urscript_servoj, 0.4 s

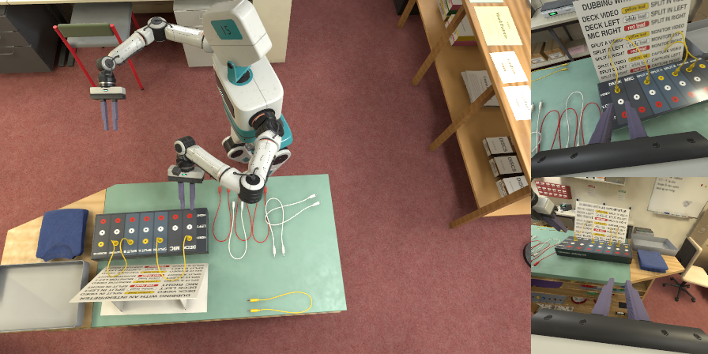R joints 89 45 -80 78 -53 51 -46, 631 -93 199, 34 80 -49, 92 -39 0, 26. L joints 126 50 -115 120 -102 105 122, 458 351 169, 32 56 -76, 87 -49 0, 26. Torso joints 355. Base. Camera 377 839 1507, -18 -33 -93, -91 42 2
servoj([1.5522, 0.7784, -1.3875, 1.3562, -0.9318, 0.8894, -0.8010]) # right
rq_move(203) # right
servoj([2.2071, 0.8649, -2.0125, 2.0985, -1.7797, 1.8316, 2.1331]) # left
rq_move(204) # left
set_torso([0.355])
set_base([0.000, 0.000, 0.0000])

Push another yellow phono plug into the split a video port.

servoj([2.2519, 0.9982, -2.0885, 1.9864, -1.7196, 1.8761, 2.1738]) # left
rq_move(198) # left
set_base([0.000, 0.000, -0.0002])
